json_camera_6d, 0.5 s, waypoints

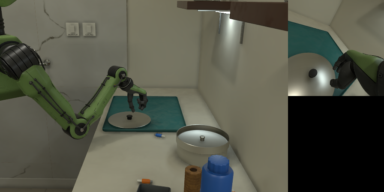R -33 59 1408, 4 94 34, 80 -23 55, 29, tips 15 25 124, 23 69 126, 7 69 125, -10 40 66. Base. Camera 585, 1 -95 -31
{"arm": {"position": [-0.033, 0.059, 1.408], "rotation": [-0.595, -0.248, 0.764, 0.803, -0.231, 0.550], "gripper": 0.029, "thumb": [0.015, 0.025, 0.124], "index": [0.023, 0.069, 0.126], "middle": [0.007, 0.069, 0.125], "ring": [-0.010, 0.040, 0.066]}, "base": [0.000, 0.000, 0.000]}

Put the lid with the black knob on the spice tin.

{"arm": {"position": [-0.073, 0.073, 1.458], "rotation": [-0.734, -0.216, 0.643, 0.678, -0.271, 0.683], "gripper": 0.030, "thumb": [0.015, 0.024, 0.124], "index": [0.023, 0.069, 0.126], "middle": [0.007, 0.069, 0.125], "ring": [-0.010, 0.040, 0.066]}, "base": [0.000, 0.000, 0.000]}
